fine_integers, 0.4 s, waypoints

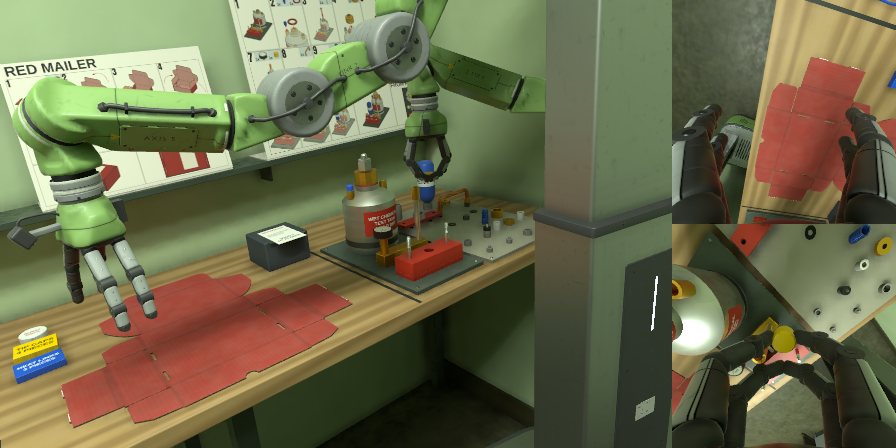R 315 78 179, 0 0 -100, -54 -84 0, 17, tips 18 -16 146, 18 17 146, -18 4 141, -18 -6 142. L 73 764 179, 0 0 -100, 92 40 0, 126, tips 18 74 147, 18 -74 147, -18 -74 147, -18 74 147. Base. Camera -633 701 458, 88 -35 -31, -41 -91 -12
31502,7828,17931,30155,-8768,6,1665,1839,-1600,14566,1842,1665,14586,-1842,402,14141,-1842,-592,14199,7282,76375,17929,17254,26248,-17,12610,1842,7400,14657,1842,-7408,14653,-1842,-7407,14654,-1842,7408,14654,0,0,0

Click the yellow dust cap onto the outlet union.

37586,15250,24956,30090,-9016,23,252,1839,233,13741,1842,-1071,13297,-1842,-977,13398,-1842,879,13429,7268,76368,17915,17251,26241,-17,12610,1843,7402,14656,1842,-7410,14652,-1842,-7410,14652,-1842,7410,14652,3,-5,0
